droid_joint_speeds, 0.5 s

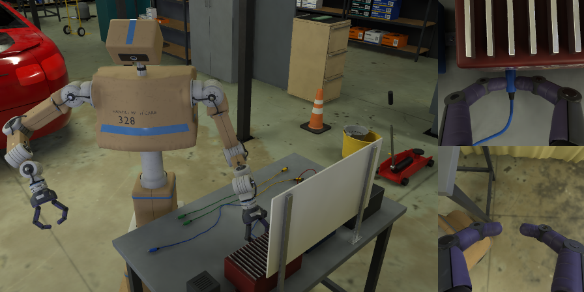R joints 7 62 -23 114 -49 -19 153, 382 -312 101, 47 40 -79, 64 -77 0, 22, tips 0 -19 130, 0 19 131. L joints -1 18 10 100 -14 -78 138, 398 466 34, 36 30 -88, 64 -77 0, 7, tips 0 12 130, 0 -12 131. Torso joints 631. Base. Camera 1506 316 1054, -88 -1 -48, 0 100 -1

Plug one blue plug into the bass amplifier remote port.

[0.00, 0.00, 0.00, 0.00, 0.00, 0.00, 0.00, 0.83, 0.000, 0.000, 0.000, 0.000, 0.000, 0.000, -0.04, 0.00, -0.02, 0.04, 0.03, 0.00, 0.01, 1.00, 0.000, 0.000, 0.000, 0.000, 0.000, 0.000, 0.000, 0.000, 0.000, 0.000]
